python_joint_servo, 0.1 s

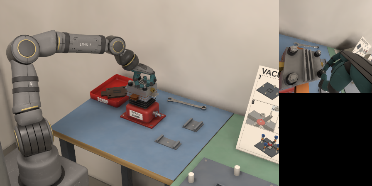R joints -59 33 -80 103 18 39 26, 521 -96 979, 0 1 -100, 68 -73 0, 3, tips 11 27 91, 16 49 92, 6 38 52. Torso joints 489. Camera -676 -940 1847, 69 50 -52, 57 -82 -4
arm.servo_j([-1.026, 0.574, -1.397, 1.799, 0.318, 0.681, 0.454])
arm.gripper.move(0.003)
arm.move_thumb(0.011, 0.027, 0.091)
arm.move_index(0.016, 0.049, 0.092)
arm.move_middle(0.006, 0.038, 0.052)
torso.move(0.489)

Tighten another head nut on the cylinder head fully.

arm.servo_j([-1.022, 0.709, -1.435, 1.736, 0.342, 0.803, 0.654])
arm.gripper.move(0.000)
arm.move_thumb(0.018, 0.049, 0.077)
arm.move_index(0.020, 0.027, 0.074)
